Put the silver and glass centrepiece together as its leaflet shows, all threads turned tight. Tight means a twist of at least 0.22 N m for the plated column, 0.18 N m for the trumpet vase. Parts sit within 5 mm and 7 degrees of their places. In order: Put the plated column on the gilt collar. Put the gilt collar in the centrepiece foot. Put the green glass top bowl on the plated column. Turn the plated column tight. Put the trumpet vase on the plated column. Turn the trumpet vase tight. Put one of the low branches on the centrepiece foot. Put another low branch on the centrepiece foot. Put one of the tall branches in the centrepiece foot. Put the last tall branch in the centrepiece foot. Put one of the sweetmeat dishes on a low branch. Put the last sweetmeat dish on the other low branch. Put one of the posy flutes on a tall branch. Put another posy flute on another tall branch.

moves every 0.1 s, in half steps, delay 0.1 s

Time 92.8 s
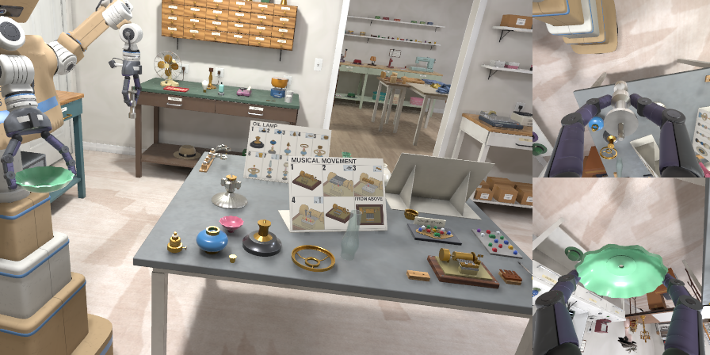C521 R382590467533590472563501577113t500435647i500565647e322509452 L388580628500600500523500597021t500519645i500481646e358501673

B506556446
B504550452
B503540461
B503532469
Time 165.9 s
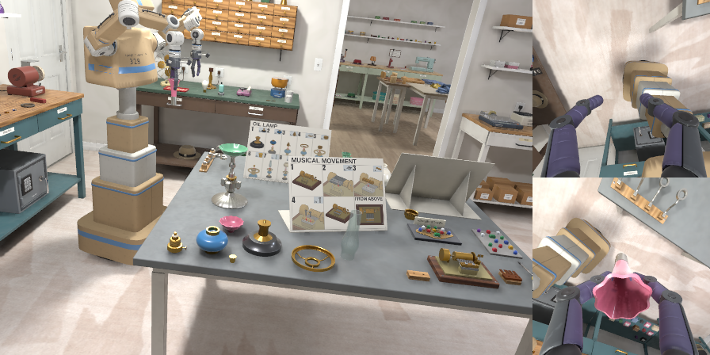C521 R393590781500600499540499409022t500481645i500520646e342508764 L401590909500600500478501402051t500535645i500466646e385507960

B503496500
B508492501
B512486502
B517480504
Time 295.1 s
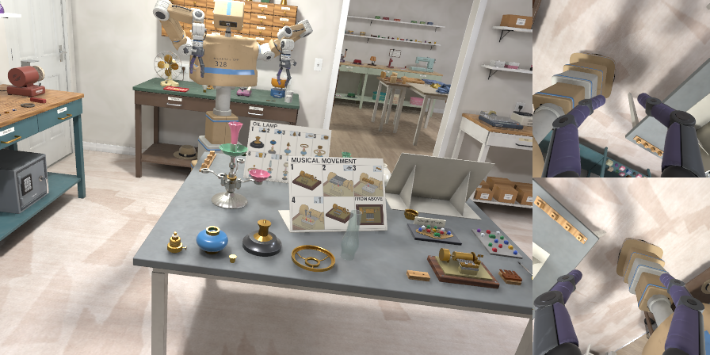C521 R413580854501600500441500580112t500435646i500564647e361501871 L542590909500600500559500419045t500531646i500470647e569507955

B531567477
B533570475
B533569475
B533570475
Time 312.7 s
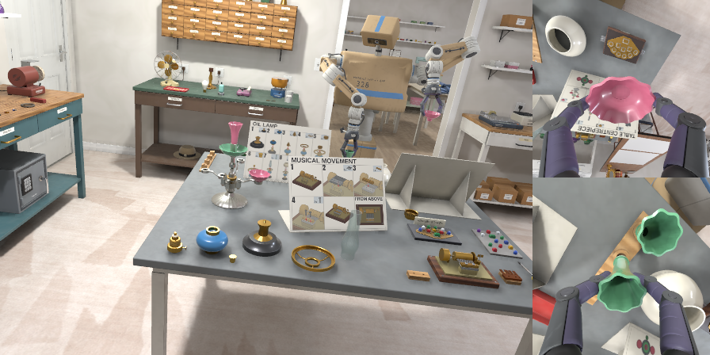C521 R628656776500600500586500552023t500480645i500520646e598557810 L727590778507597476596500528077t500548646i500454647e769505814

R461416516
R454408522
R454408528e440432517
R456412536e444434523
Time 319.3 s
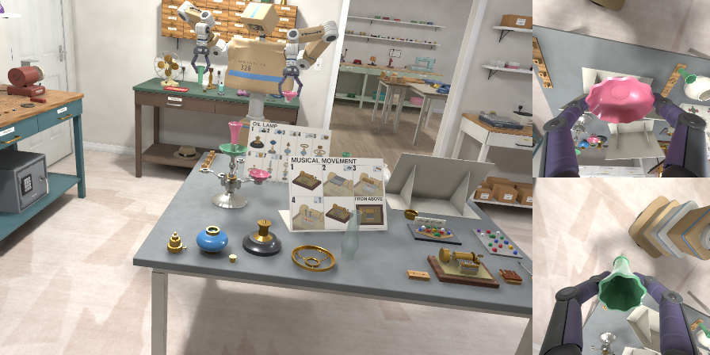C521 R410580874500600500592500540023t500480645i500520646e380501920 L540590822504597475599500515077t500548646i500454647e586505851

B494424492
B494425492
B494425492
B495426492
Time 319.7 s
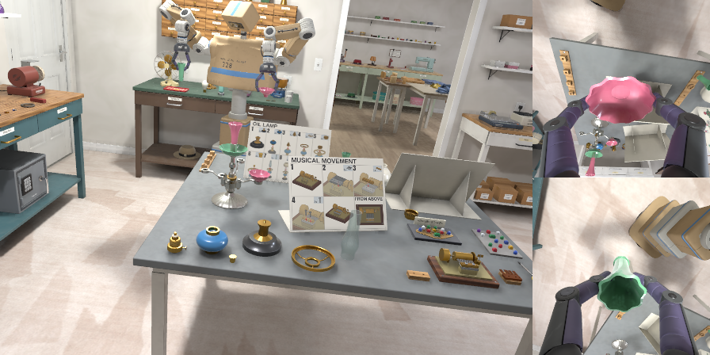C521 R379580888500600501593500537023t500480645i500520646e350501934 L508590832503597475599500512077t500548646i500454647e555505860

B495427492
B495429492
R504496501 B494429492
B494429492
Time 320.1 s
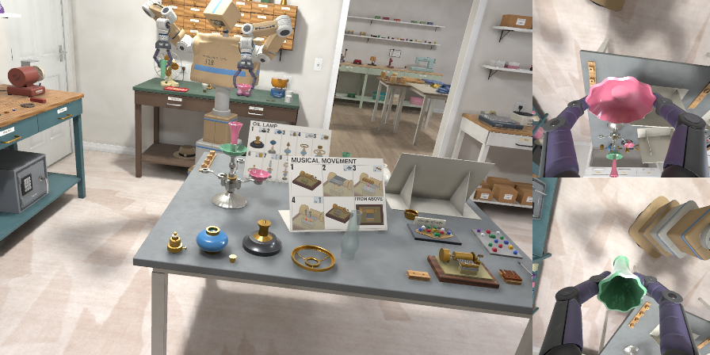C521 R349580901500600501594500535023t500480645i500520646e322501948 L476590842503597475600500510077t500548646i500454647e525505869

B495431492
B495434493
B495436493
B495435493
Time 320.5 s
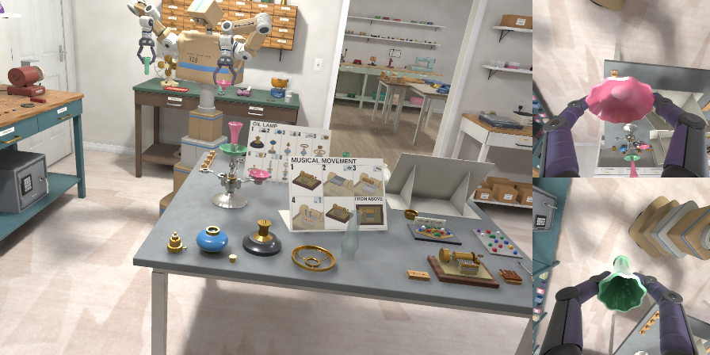C521 R321580915500600500594500533023t500480645i500520646e295501962 L447590853502597474600500507077t500548646i500454647e497505879

B496439493
B496439494
B496443494
B496444494
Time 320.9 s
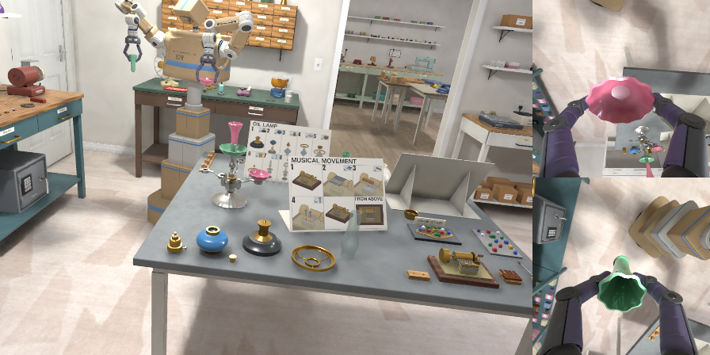C521 R297580928500600500595500531023t500480645i500520646e271501976 L421590864502597474600500506077t500548646i500454647e471505888

B496446494
B496449494
B496453495
B497455495
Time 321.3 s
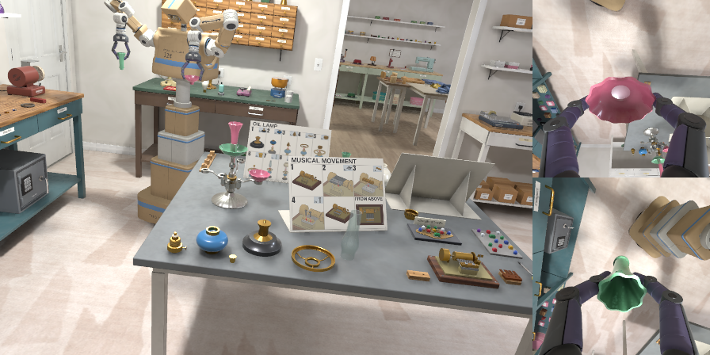C521 R275580939500600500596500529023t500480645i500520646e251501988 L399590873501597474600500504077t500548646i500454647e449505897

B497457495
B497459496
B497463496
B498466496
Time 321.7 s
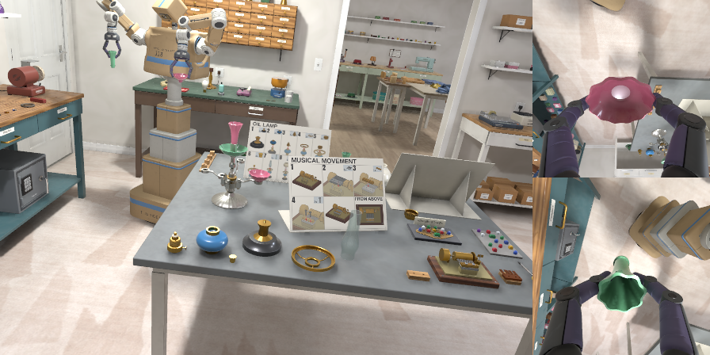C521 R259580949500600501596500528023t500480645i500520646e235501997 L381590881501597474600500502077t500548646i500454647e431505904

B498469497
B498471497
B498475497
B498478497
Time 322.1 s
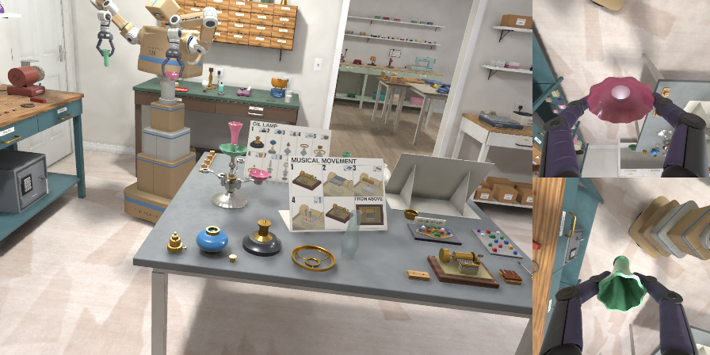C521 R246580956500600501596500527023t500480645i500520646e223501999 L368590887501597474600500501077t500548646i500454647e419505909

B499481498
B499485499
B499488499
B499491499
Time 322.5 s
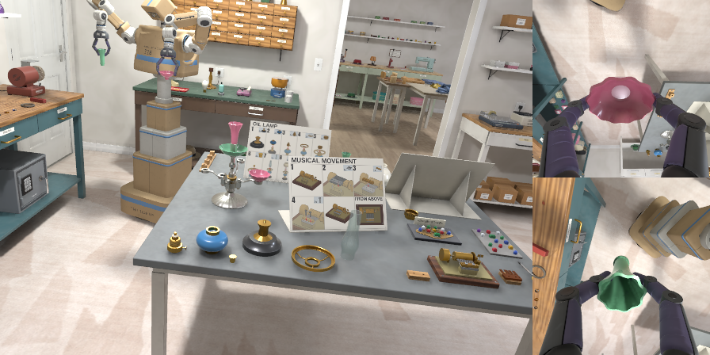C521 R239580960500600500596500527023t500480645i500520646e216501999 L360590890501597474600500501077t500548646i500454647e411505913

B500494499
hold
Ri500479492
B503500502
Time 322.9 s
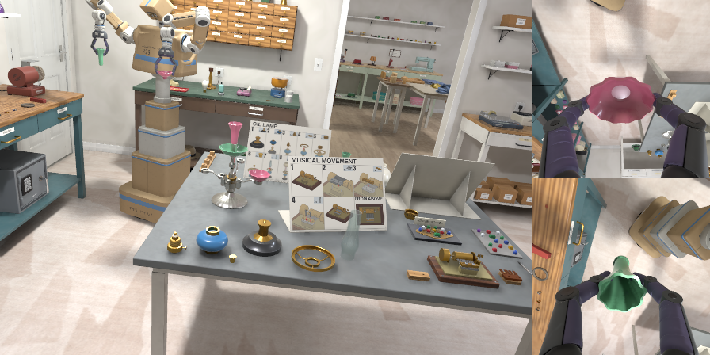C521 R236580962500600500596500526023t500480645i500520646e213501999 L357590891500597474600500501077t500548646i500454647e408505914

B505500503
B508500504
B510500505
B512500506
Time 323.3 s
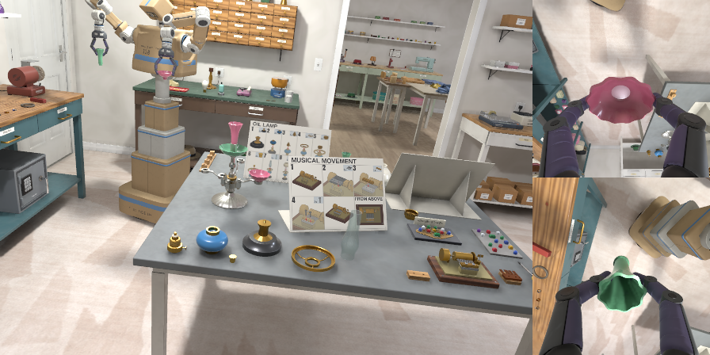C521 R236580959500600501596500527023t500480645i500520646e212501999 L358590890500597474600500501077t500548646i500454647e408505912

B514500507
B516500508
B518500509
B521501510
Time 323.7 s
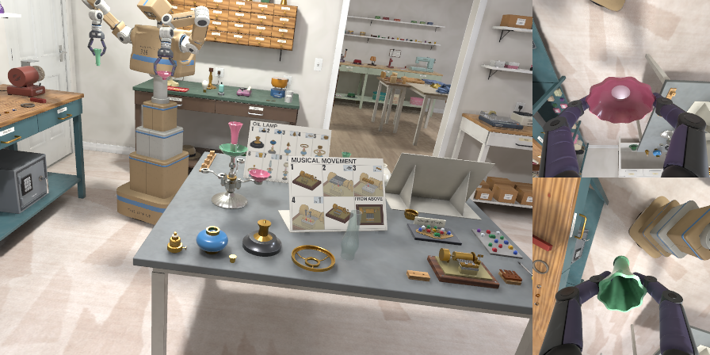C521 R234580952500600501596500529023t500480645i500520646e210501999 L358590885501597474600500503077t500548646i500454647e407505909

B523501512
B524500512
B527500513
B529500514
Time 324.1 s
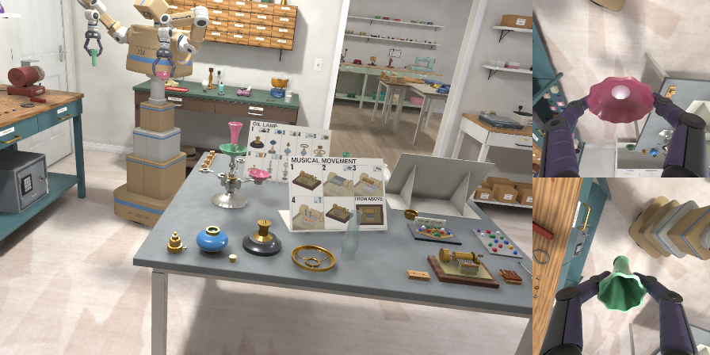C521 R233580940500600501595500532023t500480645i500520646e206501988 L358590877502597475600500507077t500548646i500454647e407505903

B531501516
B533501517
B534501517
B535500517
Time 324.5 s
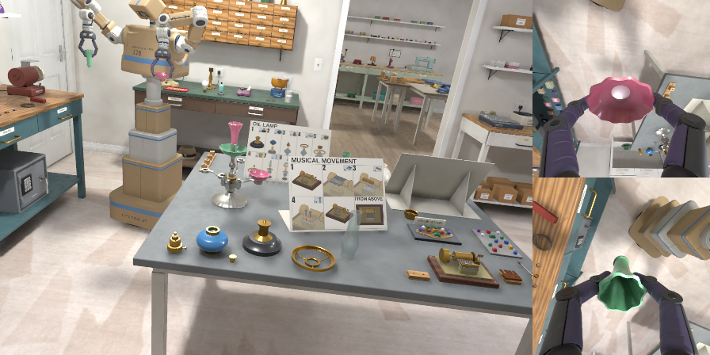C521 R230580924500600500593500536023t500480645i500520646e202501970 L358590867503597475599500511077t500548646i500454647e406505894

B537500519
B539501520
B541501520
B541501520
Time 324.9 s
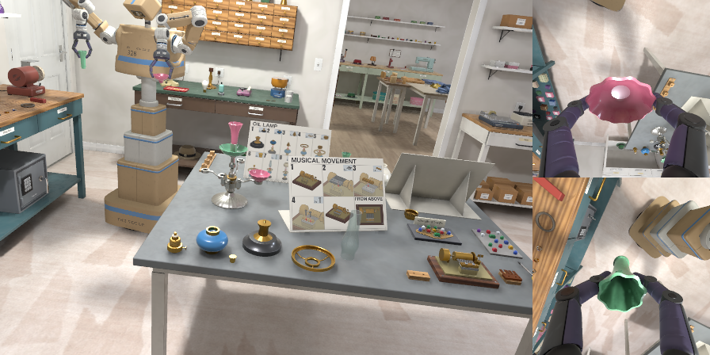C521 R229580905500600500591500541023t500480645i500520646e198501949 L360590855504597475599500516077t500548646i500454647e406505884

B543501521
B545501523
B546501523
B547501523
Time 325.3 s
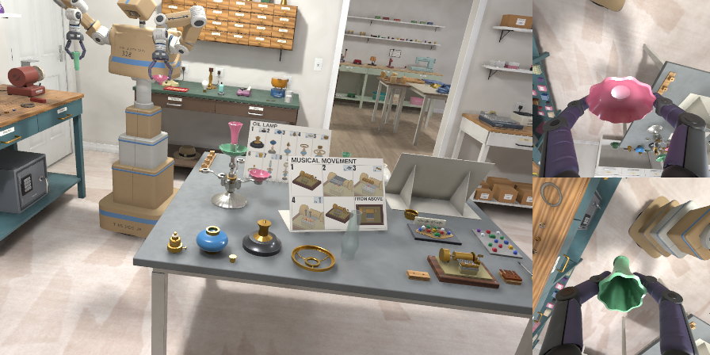C521 R228580882500600500588500547023t500480645i500520646e195501925 L362590840506597475597500522077t500548646i500454647e406505873

B548501524
B549501525
B549501525
B549501525
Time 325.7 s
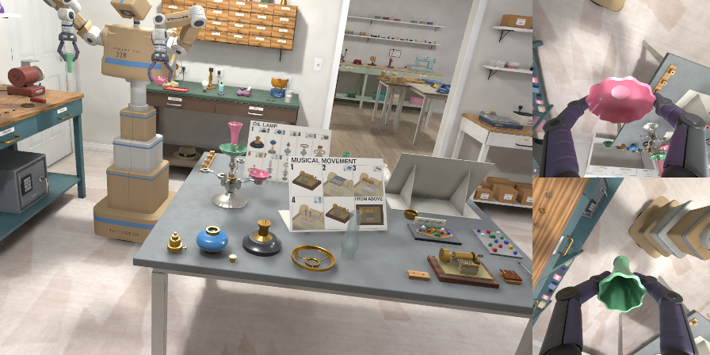C521 R229580856500600500585500553023t500480645i500520646e193501897 L366590824508597476596500529077t500548646i500454647e408505860

B550502525
B550502525
B552501526
B552501526
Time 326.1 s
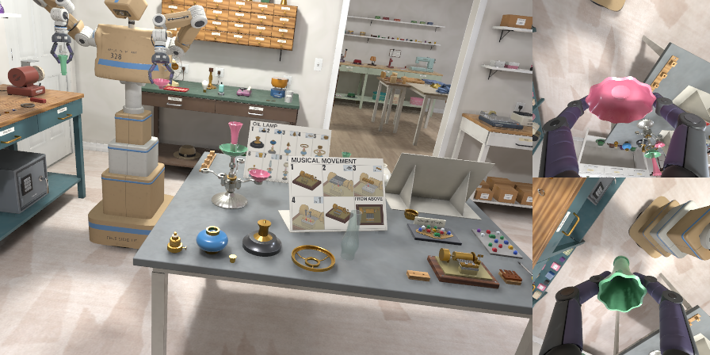C521 R233580830500600500581500559023t500480645i500520646e194501868 L371590808509597476593500536077t500548646i500454647e410505846

B552501526
B552501526
B552501526
B551502525
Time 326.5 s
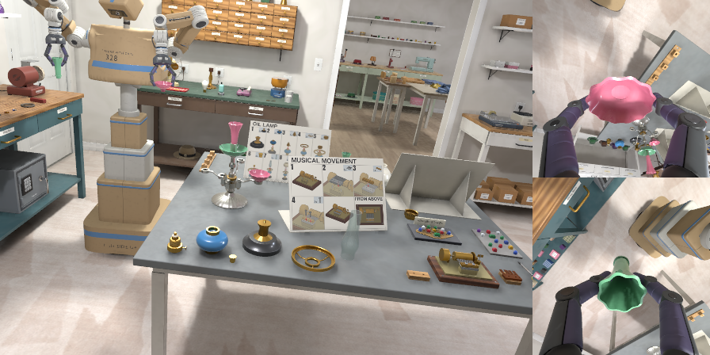C521 R238580803500600500576500565023t500480645i500520646e196501837 L377590791511597477590500543077t500548646i500454647e414505833

B551502525
B551501526
B550501525
B550501525
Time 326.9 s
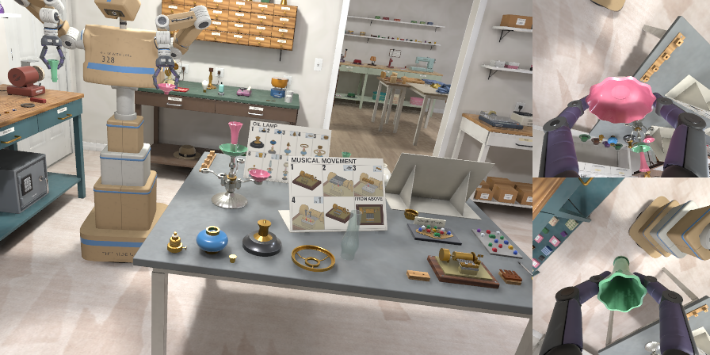C521 R245580776499600500571500571023t500480645i500520646e201501808 L385590775513597478587500550077t500548646i500454647e418505820

B550501525
B548501524
B549501524
B546501523
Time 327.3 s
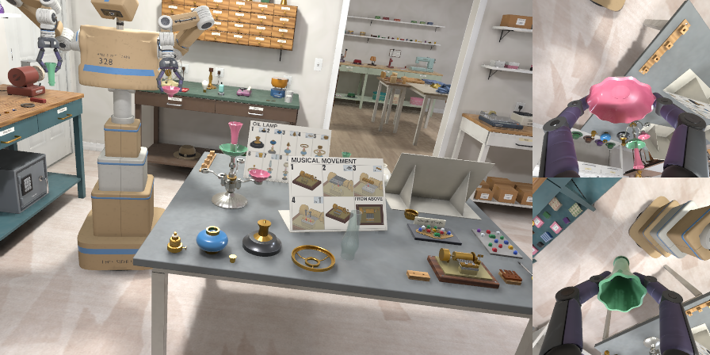C521 R254580751499600500566500575023t500480645i500520646e207501779 L394590760514597479583500556077t500548646i500454647e423505807

B546502523
B544501522
B544501522
B543501522
